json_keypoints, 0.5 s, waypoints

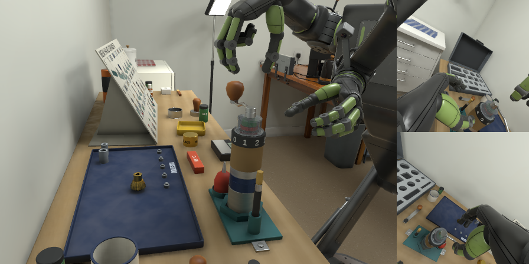R 514 3 278, 1 0 -100, 94 -33 1, 43, tips 15 18 124, 24 76 125, 6 76 125, -10 41 66, -22 39 59. L 434 65 191, 90 -23 -37, -24 -97 0, 62, tips 15 -8 124, 24 -85 125, 7 -86 125, -10 -40 66, -22 -39 60. Base. Camera 859 405 350, -49 -80 -35, -86 51 3
{"right": {"points": [513.3, 2.9, 398.0, 484.5, 12.8, 277.7, 543.7, -7.8, 278.2], "thumb": [15.2, 18.2, 124.5], "index": [23.7, 75.6, 125.3], "middle": [6.0, 76.2, 125.4], "ring": [-9.8, 40.5, 66.3], "little": [-21.7, 39.1, 59.2]}, "left": {"points": [326.3, 92.6, 235.7, 424.1, 25.4, 190.9, 444.2, 105.2, 190.7], "thumb": [14.9, -8.3, 124.4], "index": [23.9, -85.2, 125.4], "middle": [6.8, -85.8, 125.4], "ring": [-10.3, -39.8, 65.8], "little": [-21.5, -39.1, 59.8]}, "base": [0.0, 0.0, 0.000]}

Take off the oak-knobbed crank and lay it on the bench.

{"right": {"points": [519.9, 23.1, 386.9, 491.1, 33.6, 266.6, 551.5, 12.6, 267.3], "thumb": [15.0, 17.4, 124.5], "index": [23.6, 76.1, 125.3], "middle": [6.0, 76.6, 125.5], "ring": [-9.8, 39.8, 66.0], "little": [-21.5, 39.1, 59.1]}, "left": {"points": [318.8, 76.0, 227.1, 416.9, 8.4, 183.7, 436.9, 88.2, 182.5], "thumb": [15.1, -8.1, 124.4], "index": [23.9, -85.4, 125.4], "middle": [6.3, -86.3, 125.4], "ring": [-9.9, -39.9, 66.0], "little": [-20.9, -39.2, 59.7]}, "base": [0.3, -0.7, 0.001]}
